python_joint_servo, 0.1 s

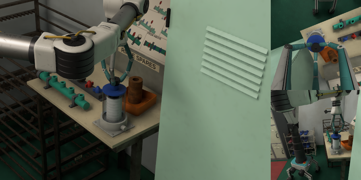R joints 88 41 -81 87 -93 96 167, 567 -158 194, 0 0 -100, 52 85 0, 30, tips 0 -21 198, 18 11 199, -19 10 199. Torso joints 360. Base. Camera 63 -1421 951, 36 78 -50, 92 -40 5
arm.servo_j([1.539, 0.717, -1.422, 1.520, -1.628, 1.673, 2.913])
arm.gripper.move(0.030)
arm.move_thumb(0.000, -0.021, 0.198)
arm.move_index(0.018, 0.011, 0.199)
arm.move_middle(-0.019, 0.010, 0.199)
torso.move(0.360)
base.move(0.000, 0.000, 0.000)

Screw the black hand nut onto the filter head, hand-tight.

arm.servo_j([1.540, 0.715, -1.422, 1.514, -1.627, 1.674, 2.902])
arm.gripper.move(0.015)
arm.move_thumb(0.000, -0.010, 0.195)
arm.move_index(0.002, 0.004, 0.194)
arm.move_middle(-0.003, 0.000, 0.194)
